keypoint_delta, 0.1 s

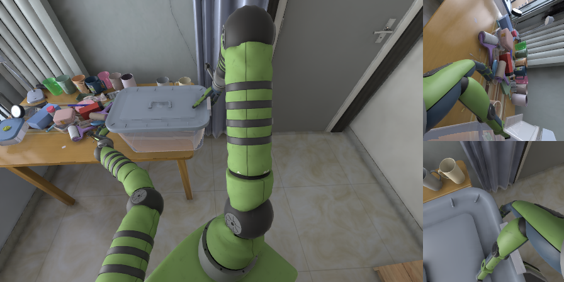R -52 624 725, -65 72 -23, 41 59 69, 118, tips 15 -30 139, 23 111 144, 6 110 144. L -522 700 689, 10 3 99, 83 -55 -7, 118, tips 16 28 141, 23 -110 144, 6 -110 144. Camera 806, 0 78 63, 100 0 0

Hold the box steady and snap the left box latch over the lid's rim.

R497503498505508506500497499t498511504i501497500 L496495499t500500500m500500500
